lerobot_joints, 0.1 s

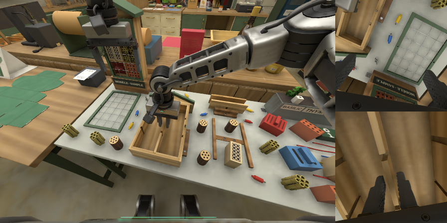R joints 103 8 -115 98 -79 65 -82, 385 14 59, -1 0 -100, 24 97 0, 20. L joints 113 33 -98 85 -71 96 -129, 484 159 254, 0 0 -100, 0 100 0, 110. Torso joints 391. Base. Head 0 49. Camera 118 0 442, 66 0 -75, 0 -100 0
{"right_j1.pos": 103.2, "right_j2.pos": 8.0, "right_j3.pos": -115.5, "right_j4.pos": 97.8, "right_j5.pos": -78.8, "right_j6.pos": 65.5, "right_j7.pos": -81.9, "right_grip.pos": 18, "left_j1.pos": 113.1, "left_j2.pos": 33.3, "left_j3.pos": -98.2, "left_j4.pos": 84.8, "left_j5.pos": -71.3, "left_j6.pos": 96.4, "left_j7.pos": -128.9, "left_grip.pos": 100, "t1.pos": 391.2, "forward.pos": 0.0, "left.pos": 0.0, "turn_left.pos": 0.0, "pan.pos": -0.1, "tilt.pos": 48.7}

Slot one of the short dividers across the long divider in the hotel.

{"right_j1.pos": 103.6, "right_j2.pos": 8.1, "right_j3.pos": -115.2, "right_j4.pos": 98.0, "right_j5.pos": -78.5, "right_j6.pos": 65.8, "right_j7.pos": -82.0, "right_grip.pos": 18, "left_j1.pos": 113.2, "left_j2.pos": 33.7, "left_j3.pos": -98.2, "left_j4.pos": 84.8, "left_j5.pos": -71.4, "left_j6.pos": 96.5, "left_j7.pos": -129.0, "left_grip.pos": 100, "t1.pos": 391.2, "forward.pos": -0.2, "left.pos": 0.0, "turn_left.pos": 0.0, "pan.pos": -0.1, "tilt.pos": 48.6}
